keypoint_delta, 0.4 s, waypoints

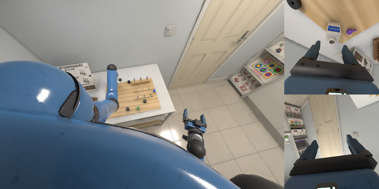R 331 593 184, 35 34 87, -93 0 37, 94. L -297 775 603, -24 94 24, -71 0 -71, 71. Base. Camera 908, 0 88 48, 100 0 0

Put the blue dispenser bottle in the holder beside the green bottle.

R500500500 L501548500506499503491499493
